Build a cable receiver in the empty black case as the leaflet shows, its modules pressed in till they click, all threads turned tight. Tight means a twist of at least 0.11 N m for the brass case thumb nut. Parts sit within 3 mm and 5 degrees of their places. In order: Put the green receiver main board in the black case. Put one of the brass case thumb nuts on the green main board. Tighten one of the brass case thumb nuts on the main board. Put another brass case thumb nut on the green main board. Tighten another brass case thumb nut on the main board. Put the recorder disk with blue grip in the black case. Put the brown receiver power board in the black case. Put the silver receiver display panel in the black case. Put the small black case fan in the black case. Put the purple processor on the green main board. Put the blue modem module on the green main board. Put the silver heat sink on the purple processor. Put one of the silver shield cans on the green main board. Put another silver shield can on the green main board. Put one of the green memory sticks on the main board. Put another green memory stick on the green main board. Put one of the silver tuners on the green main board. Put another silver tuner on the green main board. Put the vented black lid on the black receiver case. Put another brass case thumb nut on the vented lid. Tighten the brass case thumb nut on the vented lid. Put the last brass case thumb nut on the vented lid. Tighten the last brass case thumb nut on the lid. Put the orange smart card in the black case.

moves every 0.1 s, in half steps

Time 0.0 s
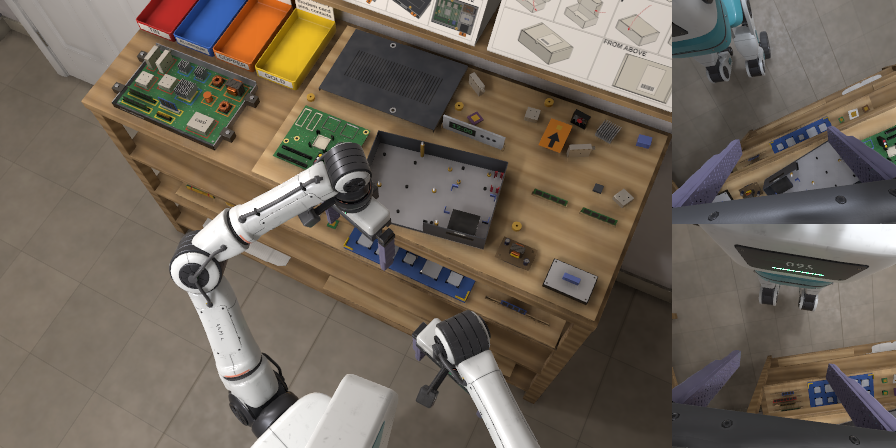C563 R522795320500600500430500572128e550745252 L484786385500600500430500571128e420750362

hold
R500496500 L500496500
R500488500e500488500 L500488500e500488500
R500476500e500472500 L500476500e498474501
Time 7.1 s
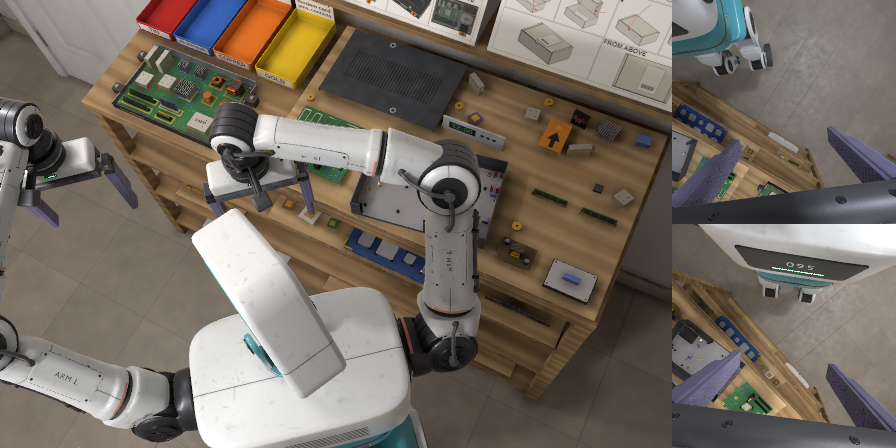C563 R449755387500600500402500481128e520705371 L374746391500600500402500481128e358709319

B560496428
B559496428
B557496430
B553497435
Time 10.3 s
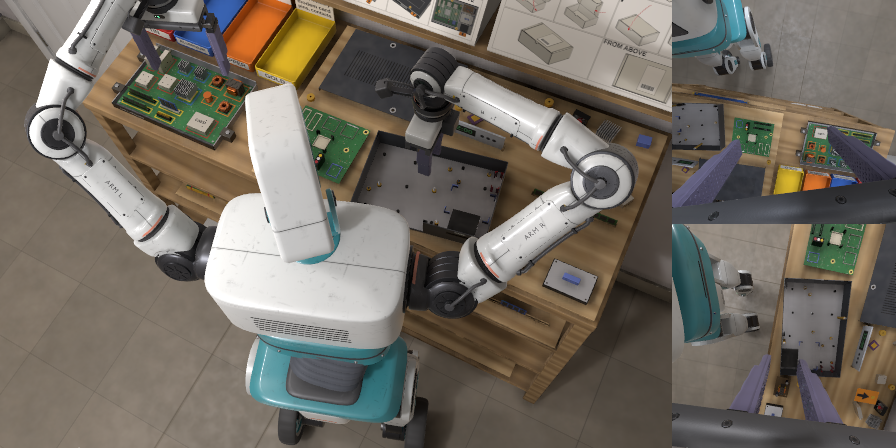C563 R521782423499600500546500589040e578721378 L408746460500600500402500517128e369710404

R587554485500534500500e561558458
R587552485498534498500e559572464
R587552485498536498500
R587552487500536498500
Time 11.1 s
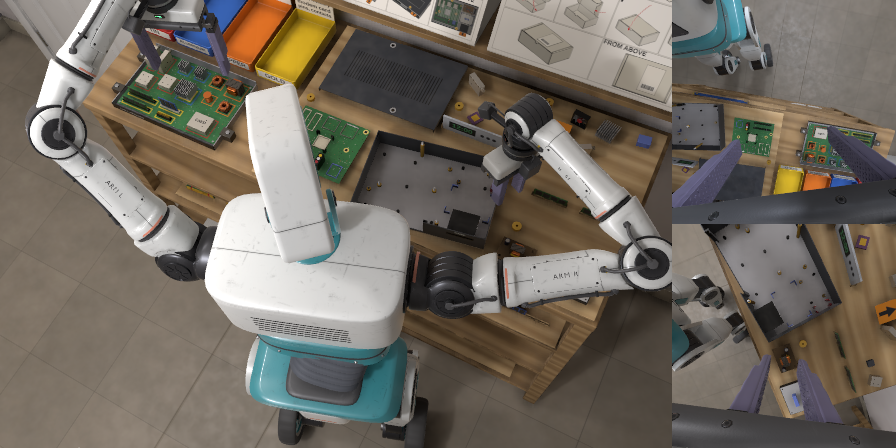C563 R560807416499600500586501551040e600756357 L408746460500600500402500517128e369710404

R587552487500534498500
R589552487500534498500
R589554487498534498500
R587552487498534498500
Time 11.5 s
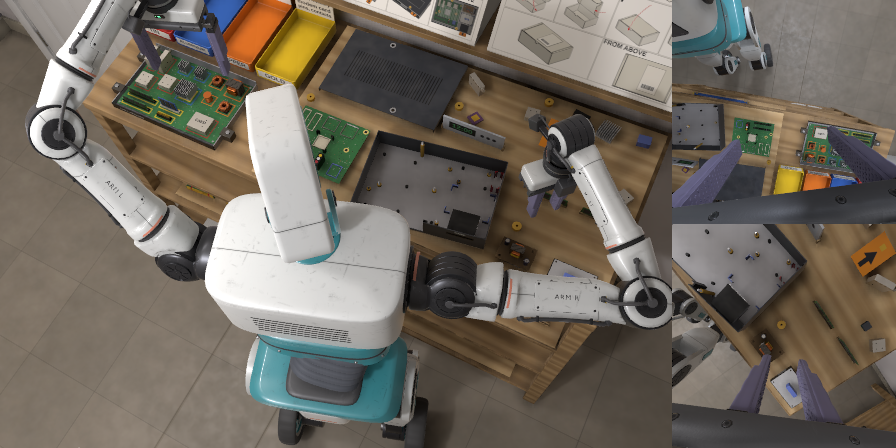C563 R579819413499600500596501527040e601773346 L408746460500600500402500517128e369710404

R583548486500532498500e493536459
R566536490500526498500e493520470
R544524494500518498500
R522510501
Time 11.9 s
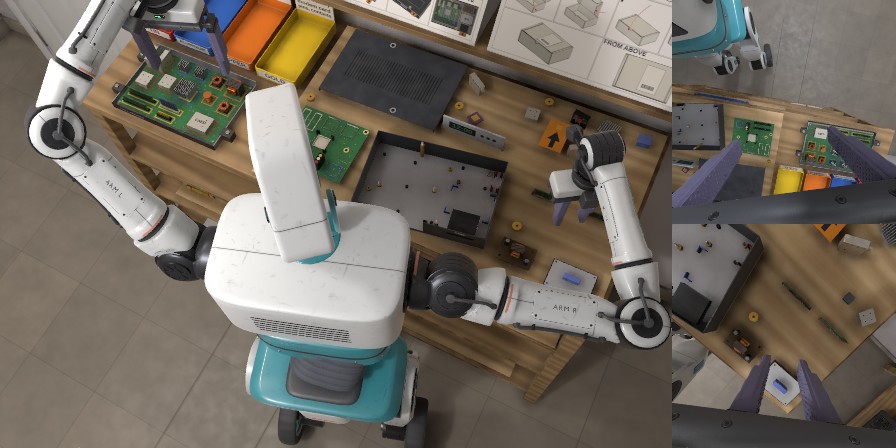C563 R592826411499600500600501509040e599780340 L408746460500600500402500517128e369709404

hold
hold
R500500500
hold
hold
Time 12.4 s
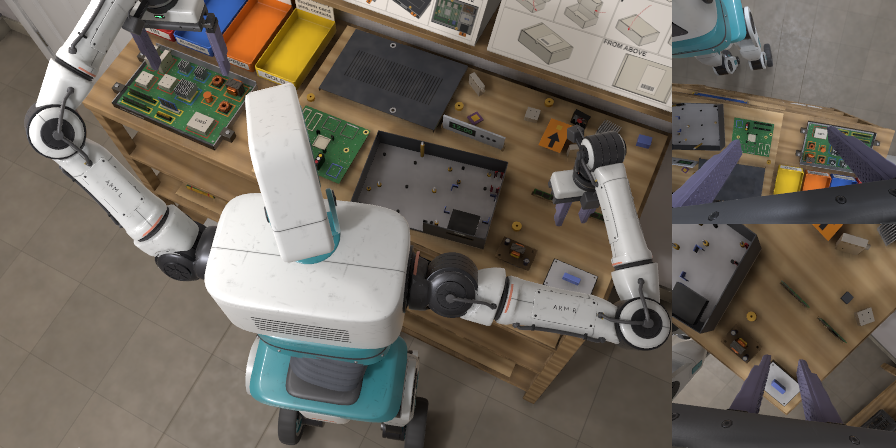C563 R592826411500600500600500510040e599780339 L408746460500600500402500517128e369709404

L498500502502500500500
L495498503504500499500
L495498503505498497500
L493498505505498497500
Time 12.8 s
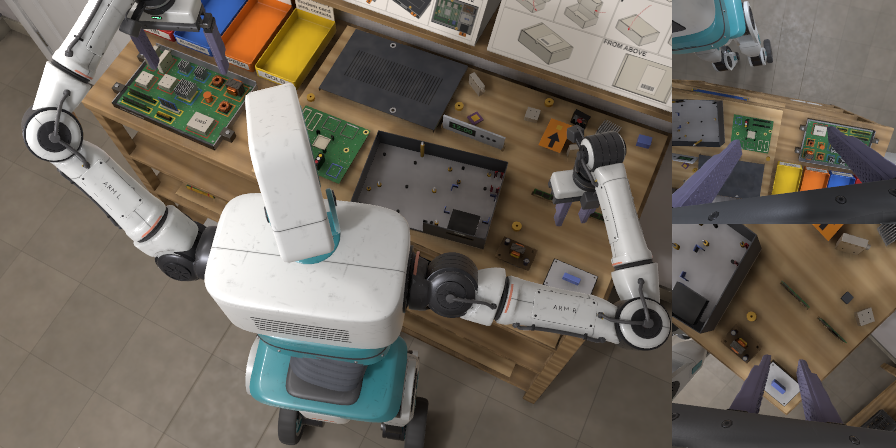C563 R592826411500600500600500510040e599780339 L407745461501600503401501516128e368710404

L490496508509500498500e491500484
L488496508511498496500e489500477
L488494508512498494500e484502478
L485494511514498493500e481504477
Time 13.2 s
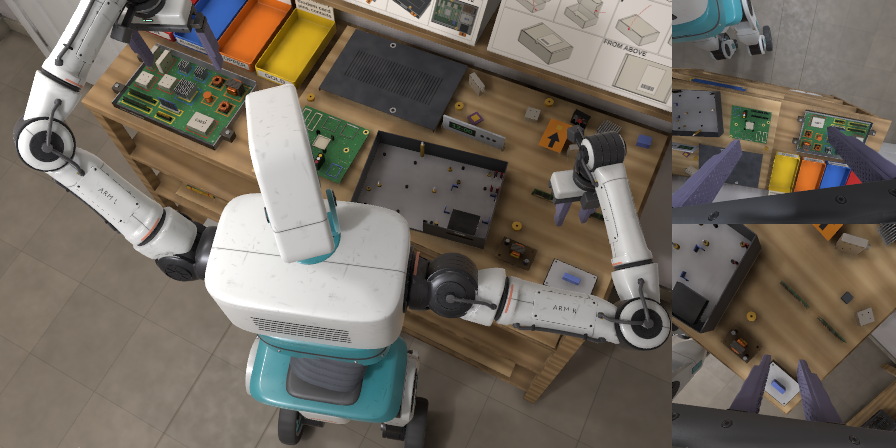C563 R592826411500600500600500510040e599780339 L404744463505599511401503516128e365710400

L483494513516498493500e479506475
R500500500 L480492514516498493500e477508474
L480490514518498494500e476508472
L480490516520500492500e474512470
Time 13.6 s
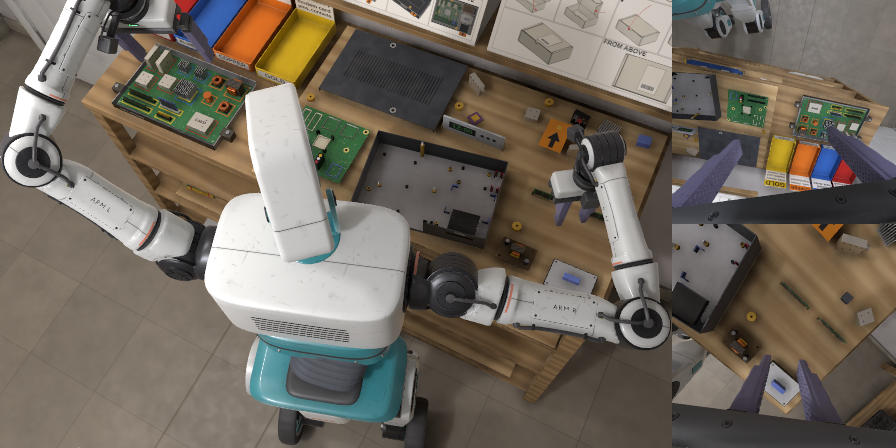C563 R592826411500600500600500510040e599780339 L400742466510596525401506515128e360712394

L478490516521500490500e473516467
L478488516521500490500e471518467
L478488517523500491500e471520467
L478486517525500489500e469524464
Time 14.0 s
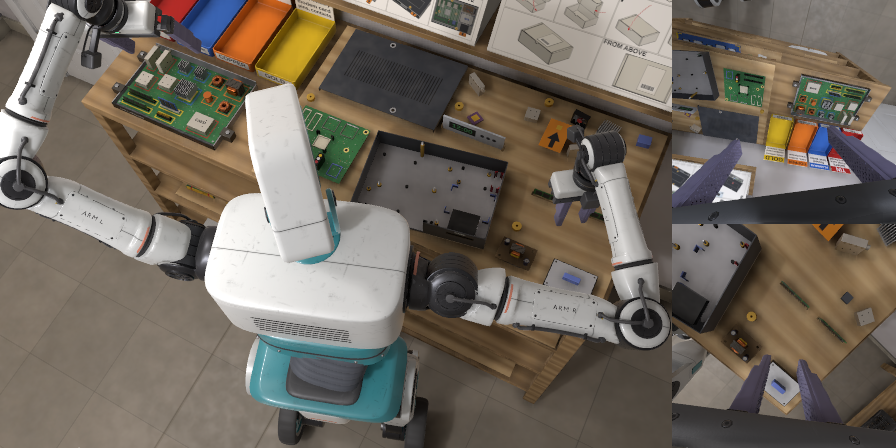C563 R592826411500600500600500510040e599780339 L395740470517590541402511517128e353716386

L480484518527500490500e467528464
L481484518527502488500e467530466
L483484519527504488500e467534466
L488480518529506488500e468540470
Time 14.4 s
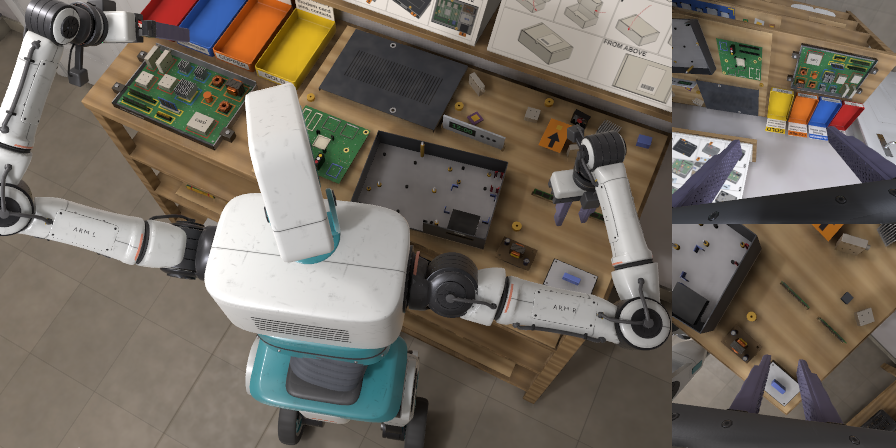C563 R592826411500600500600500510040e599780339 L391736474526577558404516522128e346723379

L492478517531506489500e467544472
L496476516534506487500e467548474
L503474513534508487500e468550476
L510470510534510487500e471552483
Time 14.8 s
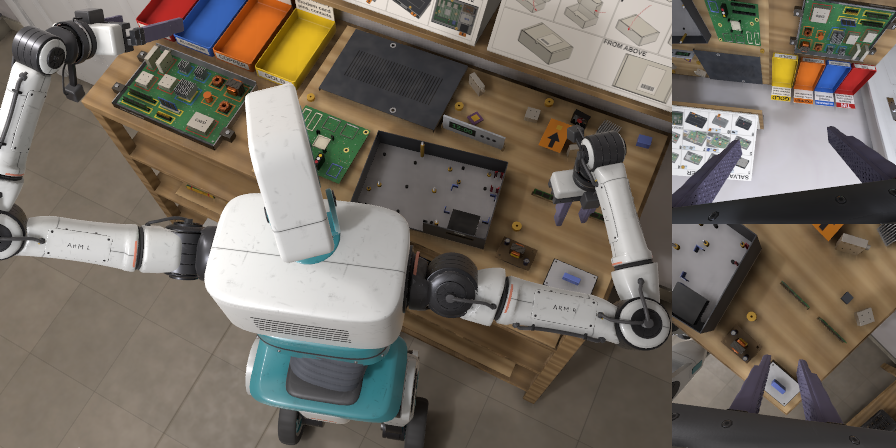C563 R592826411500600500600500510040e599780339 L391730477537557574407519532128e339733373

L516466510536512488500e472554489
L523462505538514488500e473558494
L533458499540516486500e476558499
L548460498539518482500e477562511
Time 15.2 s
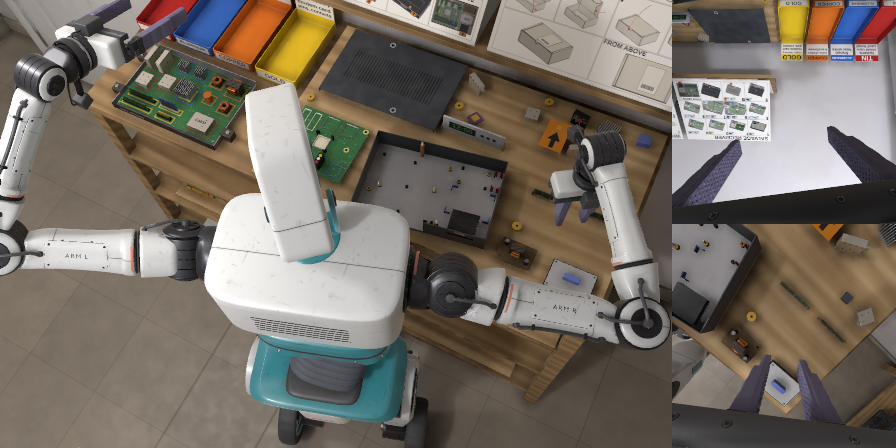C563 R592826411500600500600500510040e599780339 L398722478551528581414516548128e333746371

L570488516524518466500e479564540
L589536543497518448500e482564570
L597564551479518440500e489564584
L577540540491512451500e497556569
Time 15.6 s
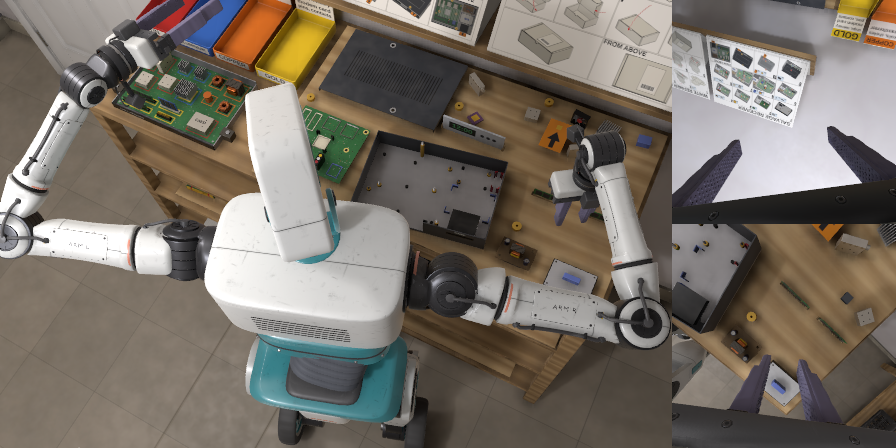C563 R592826411500600500600500510040e599780339 L417729486567507574433547557128e329760385

L529478525522500476500e500534537
L489426512548490498500e500514510
L476406499557484509500e500502500
L479406485561484512500e499502496
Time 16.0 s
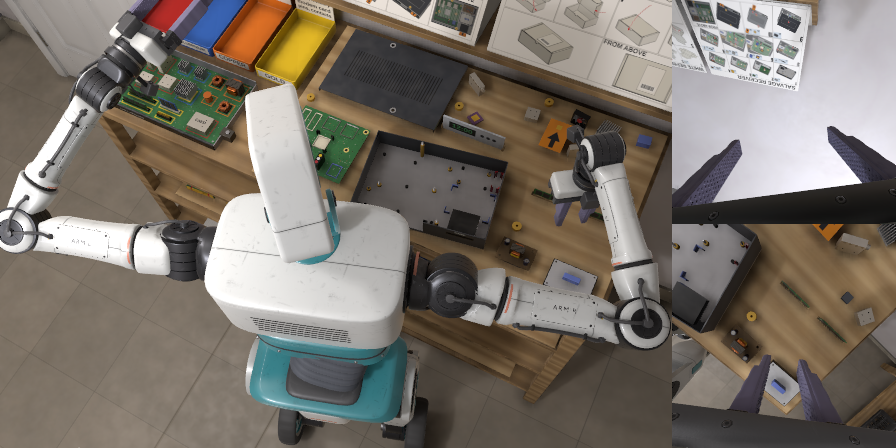C563 R592826411500600500600500510040e599780339 L416713488562479576429526565128e329765390

L489406469562488514500
L498412454563492518500
L507422442563494522500
L515436432562494524500
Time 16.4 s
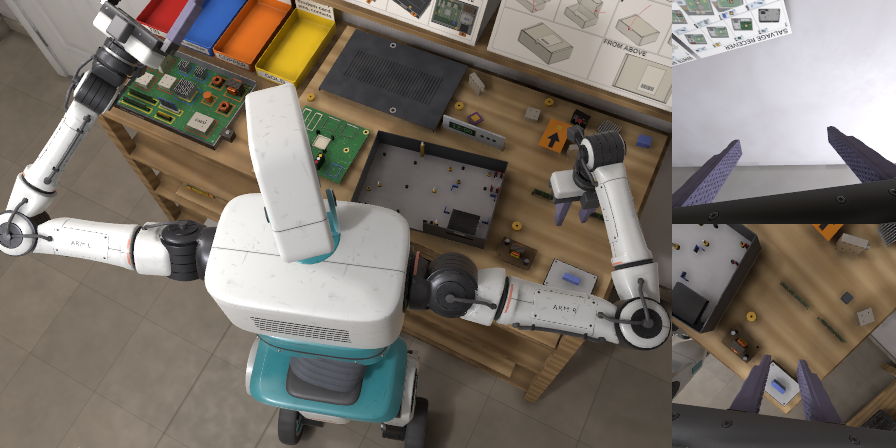C563 R592826411500600500600500510040e599780339 L416695476563454563424482563128e329765388

L525450424562496526500e500508502
L536466422559500530500e499508504
L542486421558500534500
L546506424557500538500
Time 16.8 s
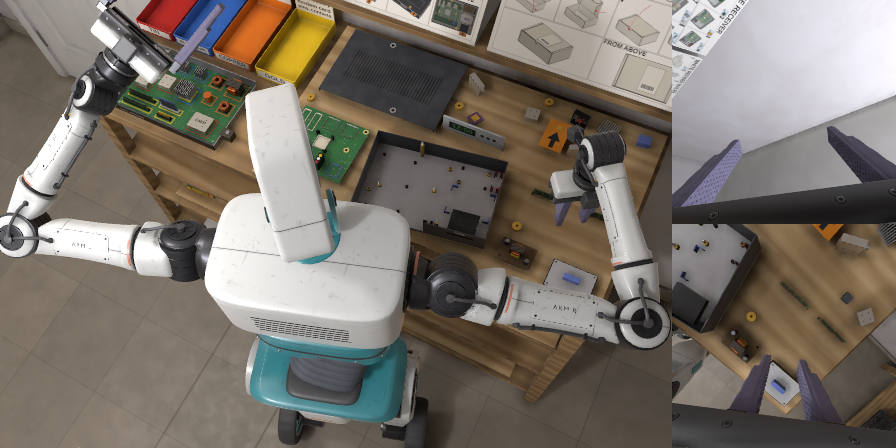C563 R592826411500600500600500510040e599780339 L425690459575447540434439544128e329766388

L547522427554498541500e498504500
L547540437550496544500e500506502
L546556449547496547500e500504502
L541572464544496549500e500502502
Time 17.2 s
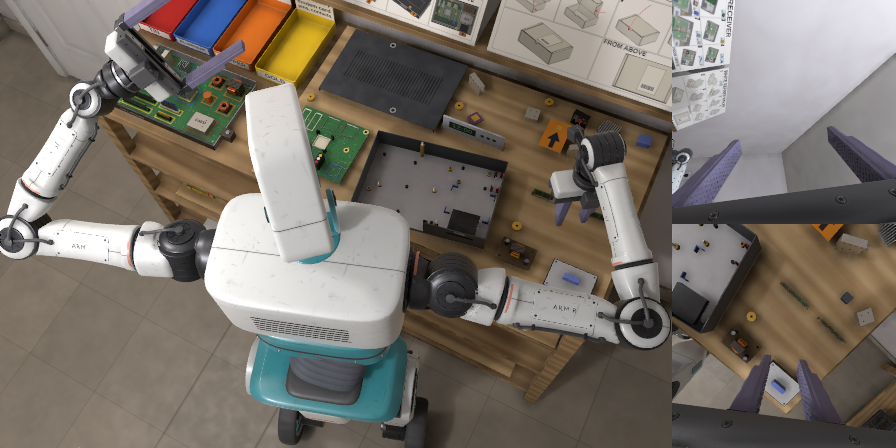C563 R592826411500600500600500510040e599780339 L435700446590465525461409513128e328767388

L532582478542492550500e500504502
L522588495539488554500e500504502
L510594510535484555500e500502502
L498594526531482554500e500502500
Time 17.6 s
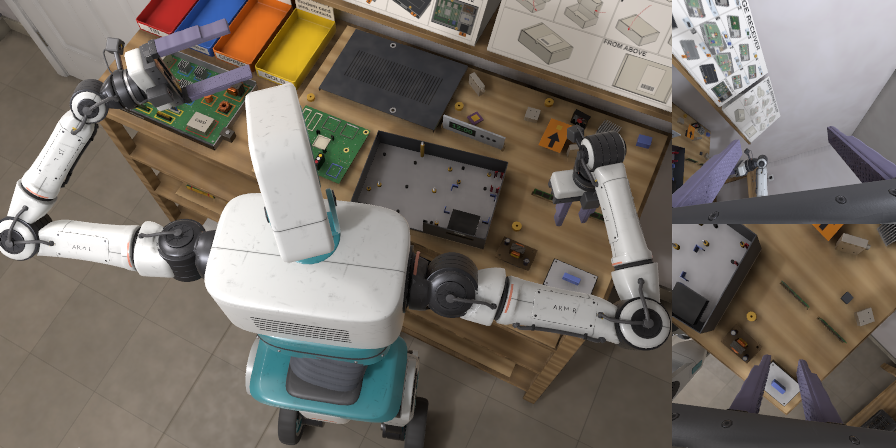C563 R592826411500600500600500510040e599780339 L439720446596496528501401483128e328768388

L482592541529478554500e497504503
L468586552527474551500e500504502
L454576559527470551500e500502500
L440562558531470554500e497504503
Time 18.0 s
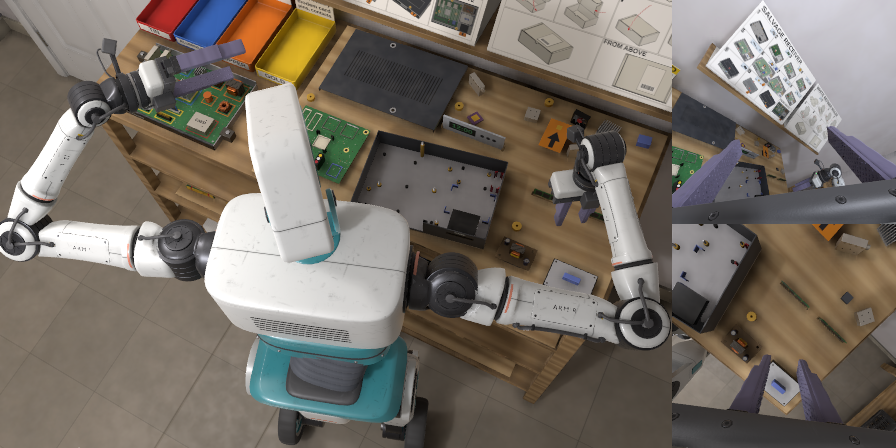C563 R592826411500600500600500510040e599780339 L431738457584524549544416467128e328769388

L443534532548480560500e501504506
L462504494564500564500e498502508
L479486467569512565500e498502508
L483482459567516564500e500500508
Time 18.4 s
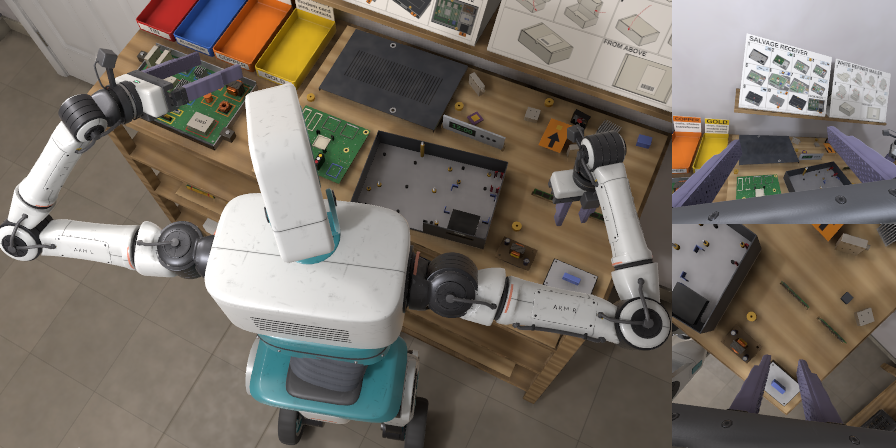C563 R592826411500600500600500510040e599780339 L423738455569533564572470438128e328769389

L480484461564514564500e500498510
L477484466562512563500e500498510
L474484470557510564500
L474488471553510563500
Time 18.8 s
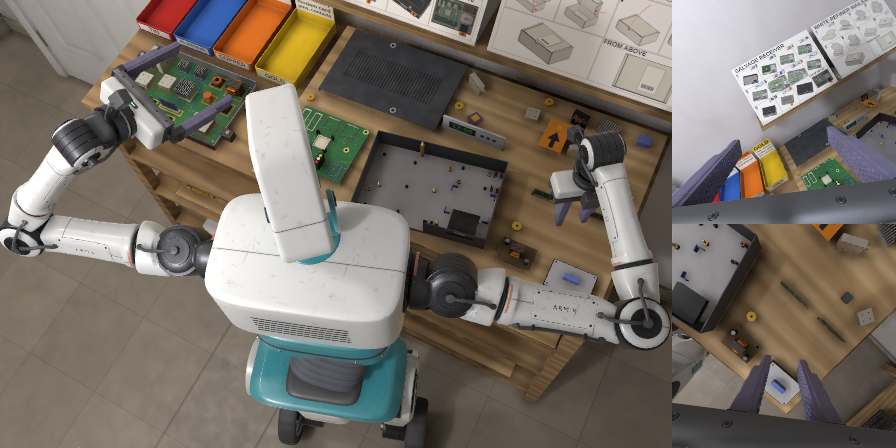C563 R592826411500600500600500510040e599780339 L417735448558533574565537433128e329769391

L486506478543514563500
L509540490524522565500e508482528
Re502496498 L531570501502530562500e511468541
L545584510480528545500e518460547
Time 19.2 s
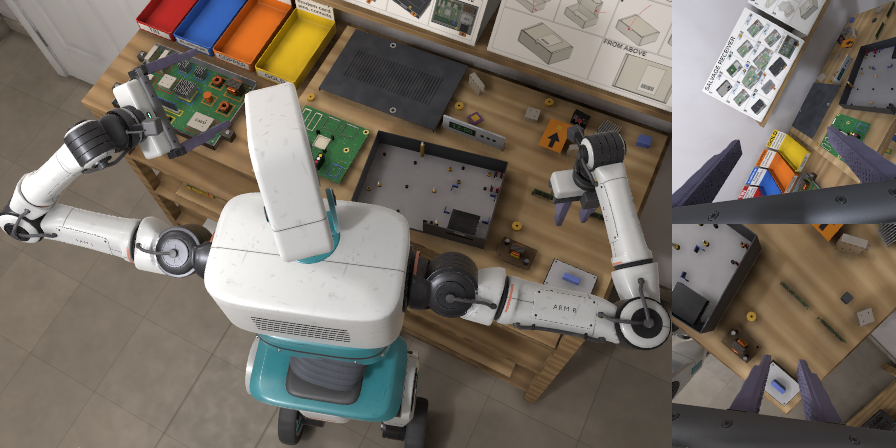C563 R592826411500600500600500510040e599780339 L421745446553550568526567431128e330765396

L549580517459510519500e524456559
L550572524447492500500e531456564
L550570526442482495500e533460563
L545572520446476496500e537462555
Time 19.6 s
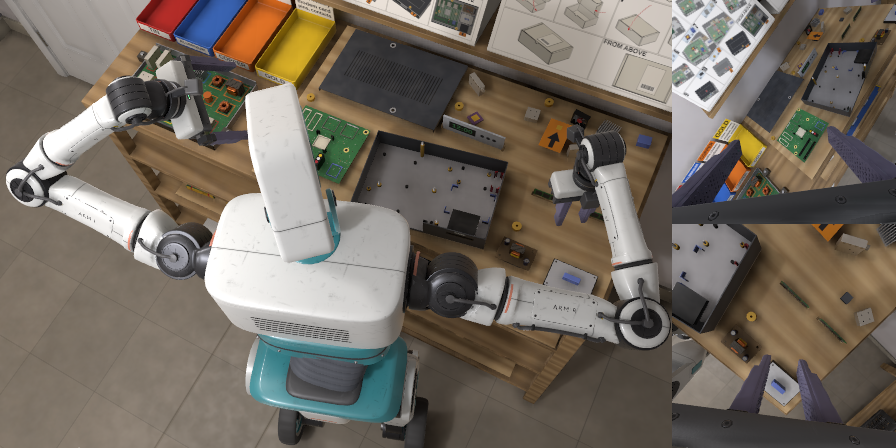C563 R592826411500600500600500510040e599780340 L431762451549574546530535411128e336756410

L537572517451472499500e536468549
L532568513454470504500e536470547
L528568511457470507500e539472546
L523568509463470508500e538480541
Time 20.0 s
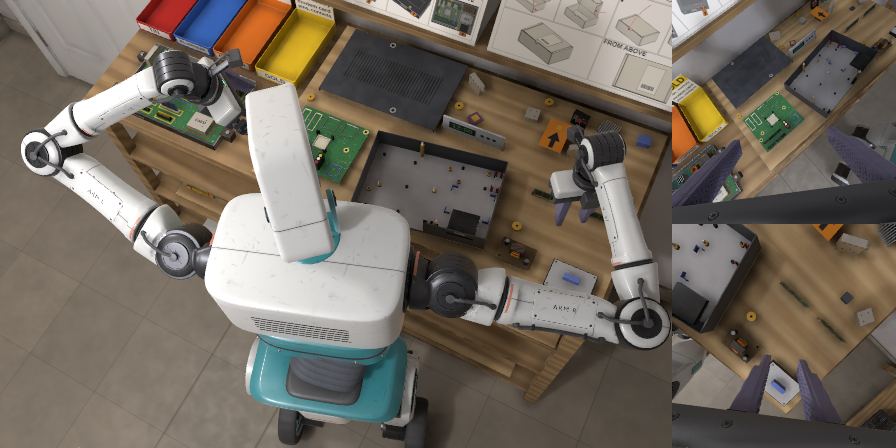C563 R592826411500600500600500510040e599780339 L438778454537589527550505414128e345749421

L517566506469470511500e537480537
L513562505473472512500e538480533
L509556504477472513500e537482529
L506554501478472514500e535486526
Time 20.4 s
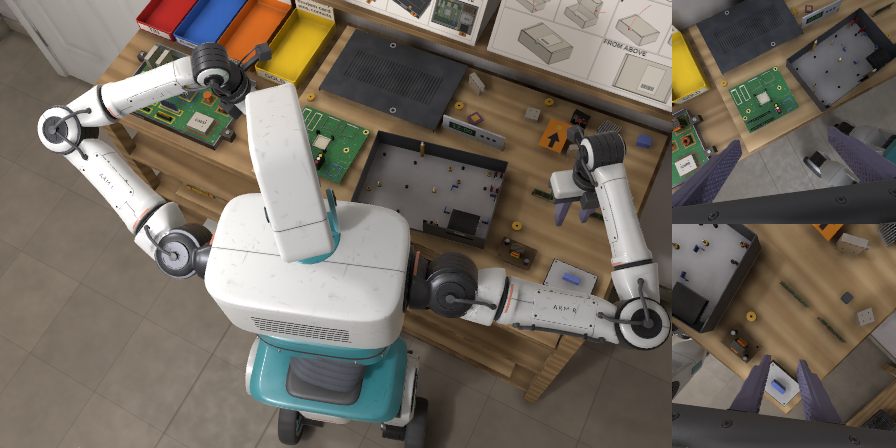C563 R592826411500600500600500510040e599780339 L441791455523596514568494427128e353745428

L504550501482474514500e533488526
L502546500485476513500e530492523
L498542500487480513500e527492518
L498536502489482512500e525492516
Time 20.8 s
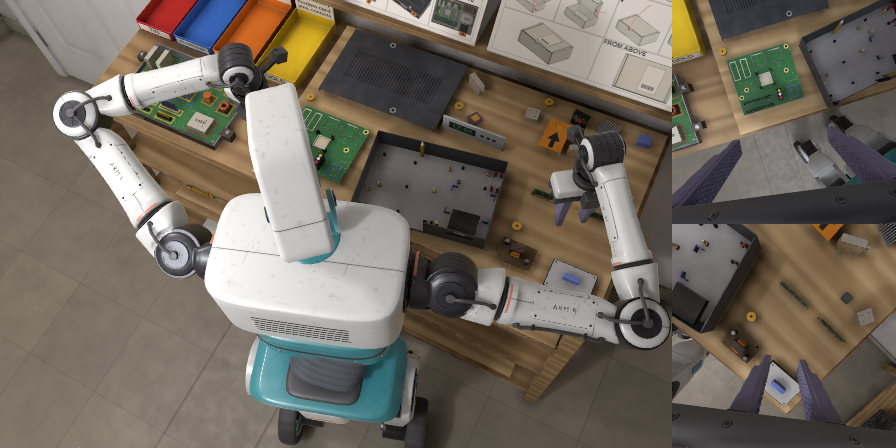C563 R592826411500600500600500510040e599780339 L441802455511599505581495441128e360742434

L498530502491482510500e524494514
L496528499493484511500e520494511
L496522499496488509500
L498516500496490507500
